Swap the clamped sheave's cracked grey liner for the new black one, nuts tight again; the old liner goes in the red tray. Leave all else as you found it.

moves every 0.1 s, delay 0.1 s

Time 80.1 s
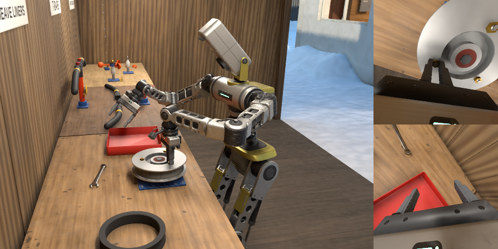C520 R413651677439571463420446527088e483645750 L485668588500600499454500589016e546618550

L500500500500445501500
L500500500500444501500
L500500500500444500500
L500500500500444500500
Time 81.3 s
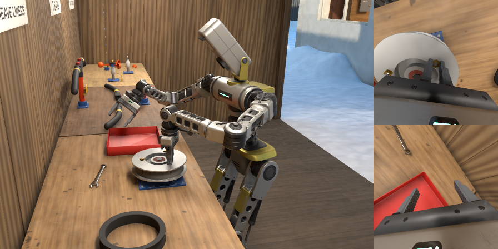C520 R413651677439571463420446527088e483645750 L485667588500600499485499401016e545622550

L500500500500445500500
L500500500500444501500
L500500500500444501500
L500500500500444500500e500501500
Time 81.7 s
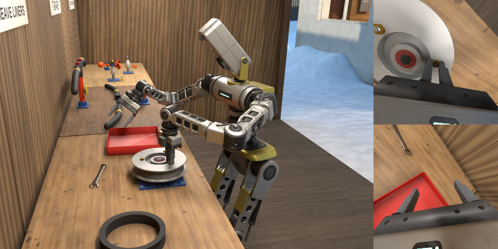C520 R413651677439571463420446527088e483645750 L485667588500600499563500422016e545623551

L500500500500444500500
L500500500500444501500
L500500501500445501500
L500500501501446501500
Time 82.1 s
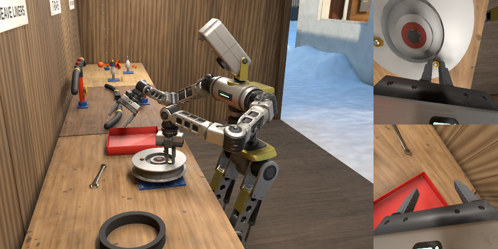C520 R413651677440571463420446527088e483645750 L485667588500600499600500495016e545624551

L500500501501450501500
L500500500500458500510
L500500500500475500509
L500500500
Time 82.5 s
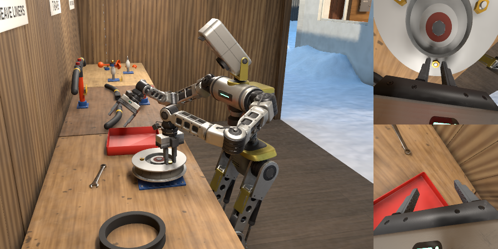C520 R413651677439571463420446527088e483645750 L485667588500600499581500559026e545626552

hold
hold
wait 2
L500500500500517500500
L500500500500536500500
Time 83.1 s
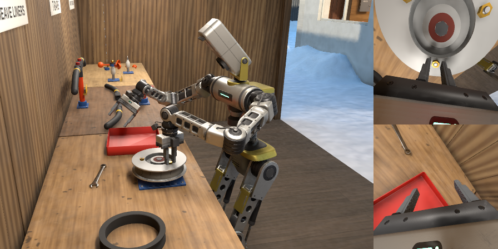C520 R413651677439571463420446527088e483645750 L485667588500600499579501561025e545627552

L500500500500547500500
L500500500500552500500
L500500500500555500500
L500500500500556500500
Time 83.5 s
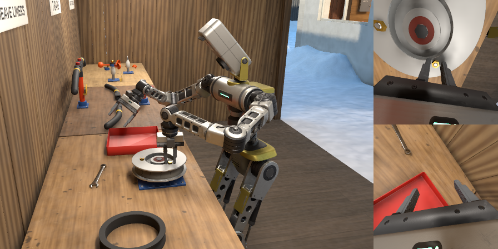C520 R413651677439571463420446527088e483645750 L485667588500600500600500500025e545625551

L500500500500556500500
L500500500499555500500
L500500500499555500500
L500500500500556499500
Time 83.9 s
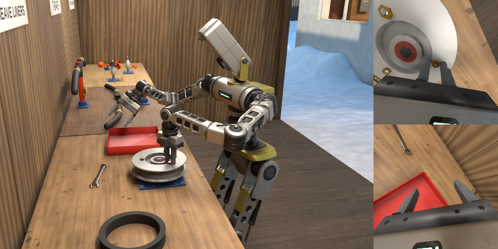C520 R413651677439571463420446527088e483645750 L485667588500600500567500426025e546623551

L500500500500556499500
L500500500500556500500
L500500500500556500500
L500500500500555500500
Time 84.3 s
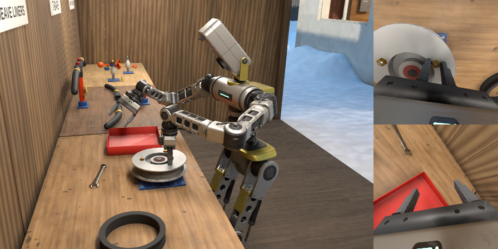C520 R413651677439571463420446527088e483645750 L485667588500600499490499401025e545622550

L500500500500555500500
L500500500500556500500
L500500500500556500500
L500500500500556500500
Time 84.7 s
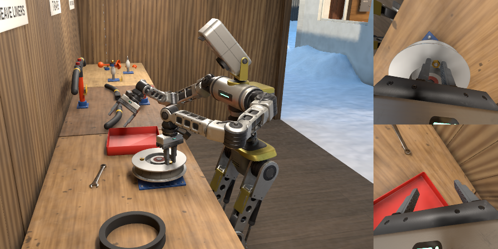C520 R413651677439571463420446527088e483645750 L485667588500600500419499441025e546620550

L500500500500556499500
L500500500500555499500
L500500500500555500500
L500500500500556500500
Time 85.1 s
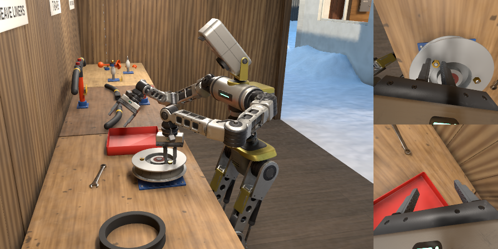C520 R413651677439571463420446527088e483645750 L485667588500600500402500520025e546619550

L500500500500556500500
L500500500500555500500
L500500500499550500500
L500500500499541500500
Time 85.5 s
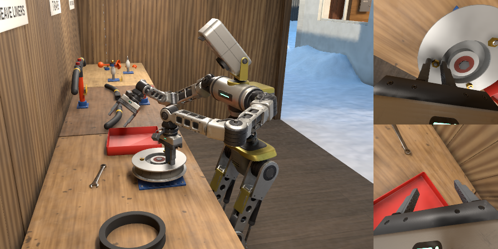C520 R413651677439571463420446527088e483645750 L485668588500600500449500586025e546618550

L500500500500525500500
hold
hold
L500500500500500500483
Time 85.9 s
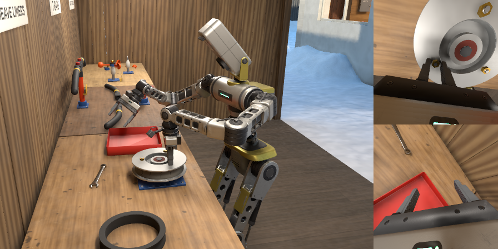C520 R413651677439571463420446527088e483645750 L485667588500600500487500599025e546618550

hold
hold
hold
hold
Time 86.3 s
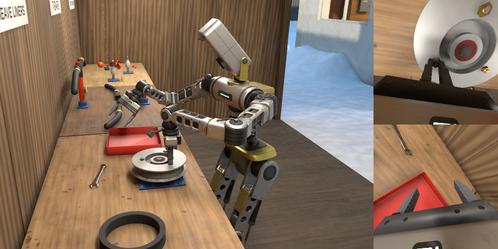C520 R413651677439571463420446527088e483645750 L485667588500600500487500599016e546618550

hold
L500500500500482500500
L500500500500464500500
L500500500500455500500
L500500500500451500500e500499500
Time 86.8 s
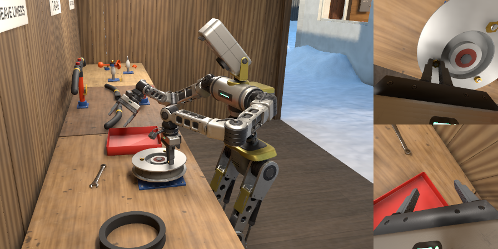C520 R413651677439571463420446527088e483645750 L485667588500600499454500589016e546618550

L500500500500449500500
L500500500500449500500
L500500500500449501500
L500500500500449501500
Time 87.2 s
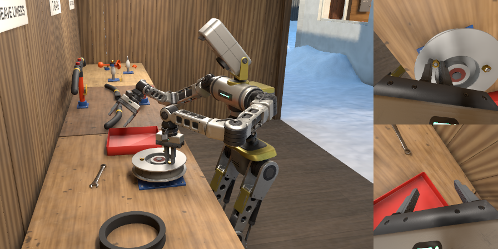C520 R413651677439571463420446527088e483645750 L485667588500600499405500533016e545618550

L500500500500449500500
L500500500501449500500
L500500500500449501500
L500500500500449501500
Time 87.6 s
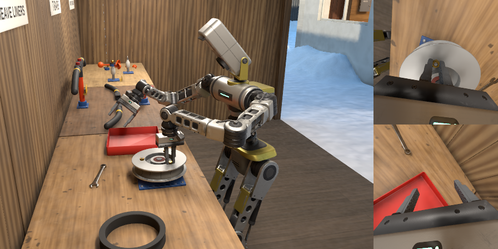C520 R413651677439571463420446527088e483645750 L485667588500600500409500458016e545620550

L500500500500449501500
L501500500500449500500
L501500500500449500500
L501500500500449500500
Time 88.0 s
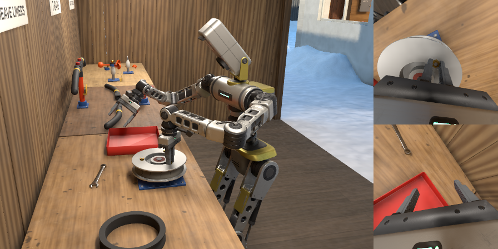C520 R413651677440571463420446527088e483645750 L485667588500600500464500407016e545621550

L501500500500449500500
L501500500500449501500
L501500500500449501500
L501500501500449500500
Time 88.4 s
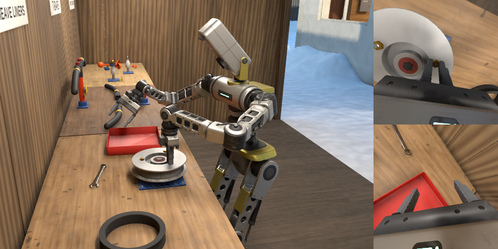C520 R413651677440571463420446527088e483645750 L485667588499600500539500408016e546623551

L501500501500449500500
L501500501500449500500e500500500
L501500501500449500500
L500500501501450500500
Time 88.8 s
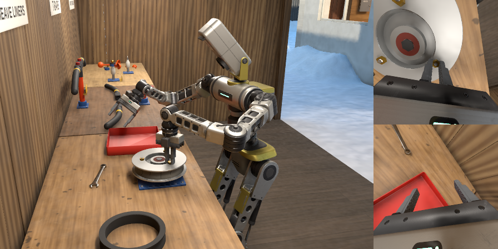C520 R413651677440571463420446527088e483645750 L485667588500600499592500461016e545624551

L500500501501450500500
L500500501500450500500
L500500501500453500500
L500500501500459501510
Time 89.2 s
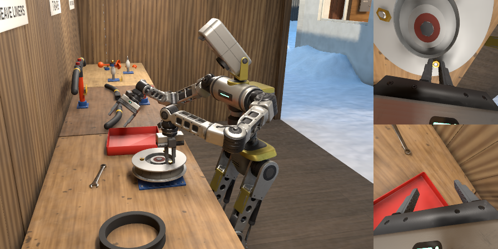C520 R413651677439571463420446527088e483645750 L485667588500600499594500534016e545625551

L500500501500475501509
L500500501501491500500
hold
hold
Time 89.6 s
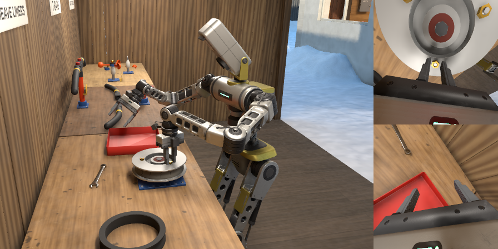C520 R413651677439571463420446527088e483645750 L485667588500600500579500561025e545626552

hold
L500500499500518500500
L500500499499536500500
L500500500499547500500
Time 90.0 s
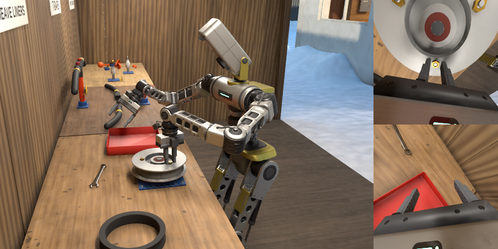C520 R413651677439571463420446527088e483645750 L485667588500600500589500546025e545626551

L500500500500552500500
L500500500500555500500
L500500500500556500500
L500500500500556500500
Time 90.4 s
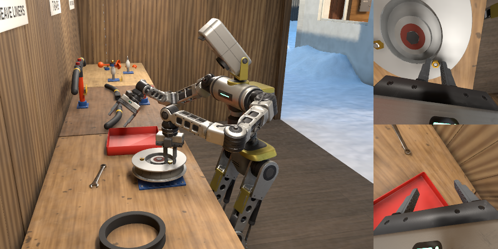C520 R413651677439571463420446527088e483645750 L485667588500600499595500470025e545624551

L500499500500556500500
L500499500500555500500
L500500500500555499500
L500500500499556499500
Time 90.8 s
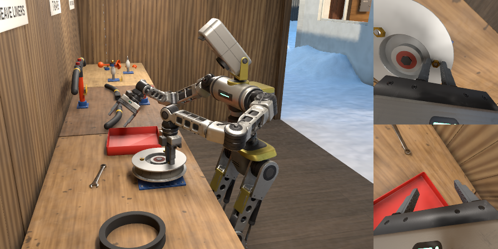C520 R413651677439571463420446527088e483645750 L485667588500600500542500409025e546622550

L500500501500556500500
L500500500500556500500
L500500500500556500500
L500500500500555500500
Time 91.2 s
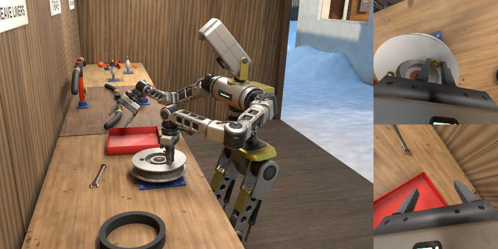C520 R413651677439571463420446527088e483645750 L485667588500600499460499409025e545621550

L500500500500555500500
L500500500500556500500
L500500500500556500500
L500500500500556499500
